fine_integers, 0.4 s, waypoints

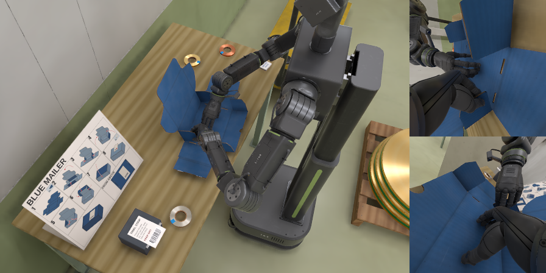R 379 25 14, 0 2 -100, 13 99 2, 70, tips 12 -2 104, 18 80 105, 3 82 105, -11 81 102, -23 81 90. L 420 147 44, 65 3 -76, 10 99 12, 0, tips 11 -33 104, 16 -44 106, 4 -42 104, -11 -39 102, -24 -40 92. Base. Camera 114 932 1328, 18 -52 -83, -94 -33 1
37892,2489,1443,2018,31322,261,7046,1227,-202,10438,1785,8041,10538,323,8167,10544,-1077,8070,10229,-2294,8054,8955,41962,14678,4390,1769,24271,1009,0,1139,-3331,10398,1642,-4407,10597,353,-4217,10382,-1092,-3945,10185,-2363,-4026,9170,0,0,0

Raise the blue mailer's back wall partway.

37972,2300,862,2084,31362,7,6945,1269,-133,10454,1780,8059,10534,149,8067,10645,-1073,8088,10227,-2307,8096,8976,40780,14778,1865,1512,24390,1499,0,1732,-6029,8998,1640,-2683,9769,353,-3617,9982,-1005,-3630,10032,-2337,-4093,9165,-12,17,-1
